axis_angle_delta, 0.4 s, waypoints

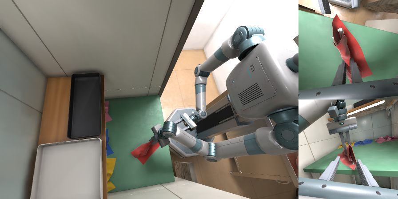R 396 90 847, 93 36 -7, 31 -88 -36, 58. L 541 143 842, 24 9 -97, -36 93 0, 13. Base. Camera 695 259 1850, -16 -38 -91, -98 13 12

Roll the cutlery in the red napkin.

right position: 3.0 0.4 -0.8; rotation: 0.94 0.35 -0.02 6.7
left position: -0.1 -0.1 0.0; rotation: 1.00 -0.05 0.05 0.4; gripper: 1.0
base: 0.0 0.0 0.0
